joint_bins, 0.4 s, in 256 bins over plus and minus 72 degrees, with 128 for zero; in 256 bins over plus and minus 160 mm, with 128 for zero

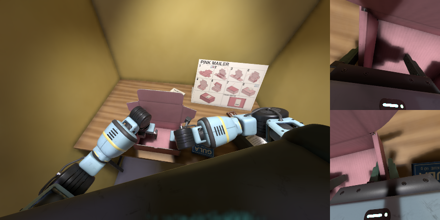R joints 74 38 -95 121 27 -92 110, 402 -173 33, 44 -18 -88, -38 -93 0, 19. L joints 57 6 -56 86 30 -102 34, 462 19 24, 10 3 -99, -38 -92 -6, 110. Torso joints 471. Base. Camera 144 -19 607, 63 -16 -76, -24 -97 0

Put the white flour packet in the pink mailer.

130 129 129 132 130 126 128 93 128 129 129 132 128 126 129 241 127 128 128 128
